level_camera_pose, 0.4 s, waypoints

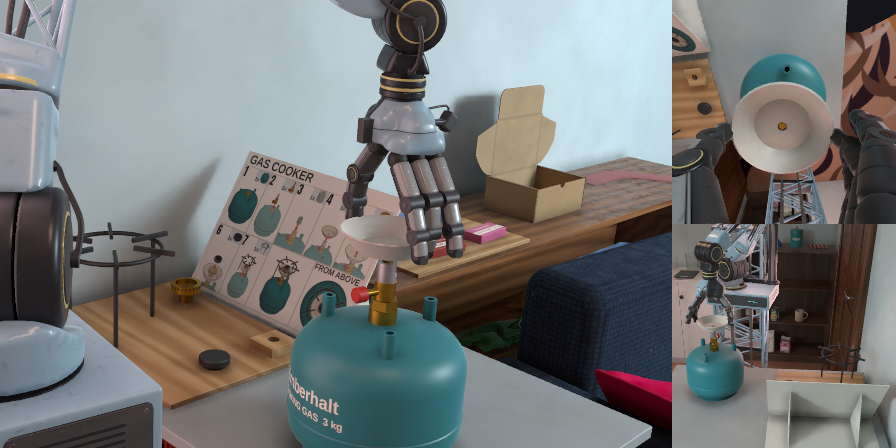R 101 384 1243, 1 100 0, 59 0 -81, 129, tips 0 -80 176, 30 94 177, 0 72 179, -30 95 176. Camera 1454, 2 30 95, 100 -7 0
R525596561501600500559500419129t500500500i500500500m500500500r500500500

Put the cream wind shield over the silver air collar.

R525599561501600500559500419115t500511502m500483502
